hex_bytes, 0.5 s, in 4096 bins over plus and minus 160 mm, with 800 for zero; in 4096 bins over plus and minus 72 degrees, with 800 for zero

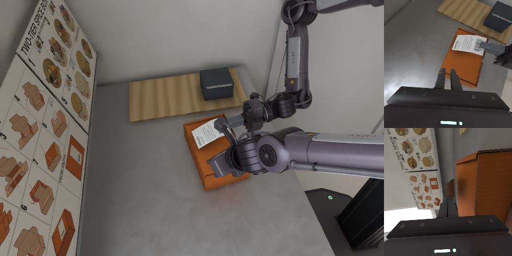R 71 670 592, -95 9 -29, 8 100 2, 0. L 36 629 432, -34 80 50, 83 0 56, 12. Base. Camera 1653, -4 75 66, 100 5 0

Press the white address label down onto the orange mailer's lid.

7EE9127E5820801800FD9AAA958B628417FE7A0E41800800800
